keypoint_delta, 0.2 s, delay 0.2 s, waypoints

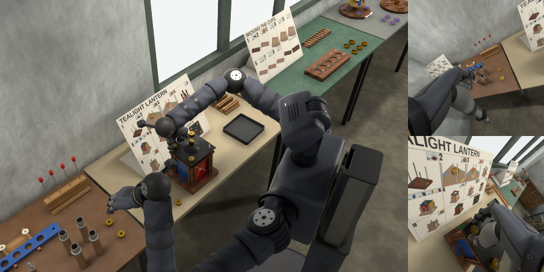R -122 1100 1069, 0 100 0, 28 0 96, 27, tips 14 25 125, 23 68 125, 6 68 126, -10 40 66, -22 39 59. L -205 939 640, 0 100 0, 90 0 -44, 96, tips 15 12 123, 21 -106 124, 4 -106 125, -13 -107 122, -28 -104 102. Base. Camera 1287, 0 70 71, 100 0 0

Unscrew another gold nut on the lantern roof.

R499499500483501508518501488t501501499i500500500m500500500r500500498l501500500 L500500500 B500500500
